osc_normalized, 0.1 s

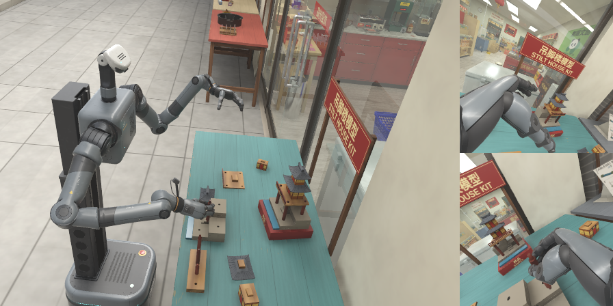R 527 -223 201, 49 74 -46, 83 -56 0, 9, tips 17 33 123, 25 59 124, 6 60 124, -13 42 57. L 566 297 419, 26 -88 -41, -97 -22 -13, 96, tips 17 13 122, 29 -106 123, 6 -107 125, -18 -107 121. Base. Camera 561 -1429 1273, 2 84 -55, 99 5 11

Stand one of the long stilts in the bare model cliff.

[-0.028, 0.145, -0.045, -0.007, 0.011, 0.078, 1.00, 0.000, 0.000, 0.000, 0.000, 0.000, 0.000, 0.000, 0.000, 0.000, 0.000, 0.000, 0.000, 0.000, 0.000, 0.000, 0.000, 0.000, 0.000, -1.00, 0.000, 0.000, 0.000, 0.000, 0.000, 0.000, 0.000, 0.000, 0.000, 0.000, 0.000, 0.000, 0.000, 0.000, 0.000]
